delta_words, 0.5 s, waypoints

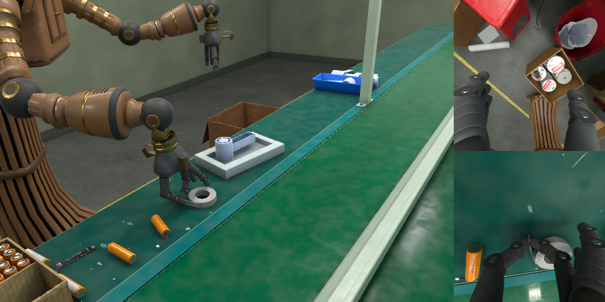R -146 536 864, 11 99 6, 59 -11 80, 0, tips 0 -7 144, 23 84 142, 0 6 146, -23 85 142. L -75 398 1707, 0 100 0, 13 0 -99, 126, tips 0 76 145, 23 -74 147, 0 -74 147, -23 -74 147. Camera 1307, -2 43 90, 100 5 0

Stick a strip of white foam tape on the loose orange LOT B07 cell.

R left 1 up 2 near 1 tipnear 1 cw 13 tipleft 1t500513494i500493503m500479488r500495502 L right 0
